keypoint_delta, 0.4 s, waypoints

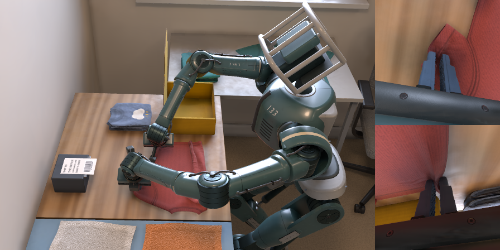R -73 1203 1256, 0 81 59, -100 0 1, 9. L -144 1203 1041, -1 93 37, 100 1 -1, 9. Base. Camera 1220, 2 66 75, 100 -3 0

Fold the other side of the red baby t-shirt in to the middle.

R503504501496500499505500499 L504504500492500499509500499 B500500500
